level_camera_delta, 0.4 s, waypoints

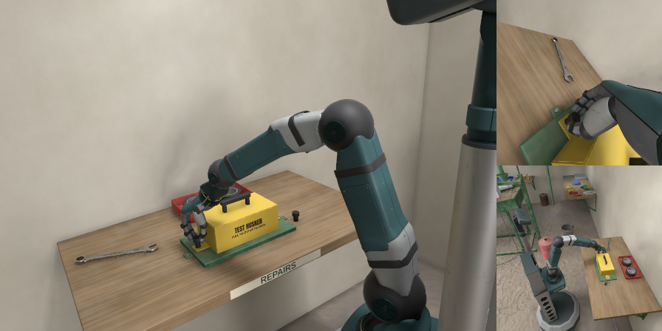R -185 530 916, 0 100 0, -79 0 62, 22, tips 16 28 124, 24 64 125, 6 67 126. Base. Camera 1434, -2 34 94, 100 7 0

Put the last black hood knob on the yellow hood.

R518412509500504500526t500487500i500515500m500512499 B500500500
